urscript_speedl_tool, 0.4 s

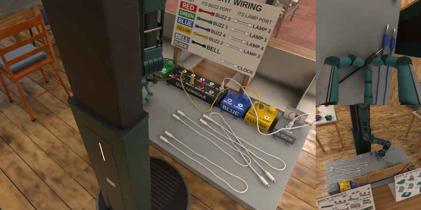R -84 767 775, 1 86 -52, -86 -26 -44, 23, tips 0 -19 136, 17 10 136, -17 10 136. Base. Camera 781, 0 70 71, 100 -1 0

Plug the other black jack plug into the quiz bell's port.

speedl(in_tool([-0.003, -0.001, 0.019, 0.00, 0.00, 0.00]), a=5)
rq_move(215)
set_thumb([0.000, 0.000, 0.000])
set_index([0.000, 0.000, 0.000])
set_middle([0.000, 0.000, 0.000])
set_base([0.000, 0.000, 0.000])
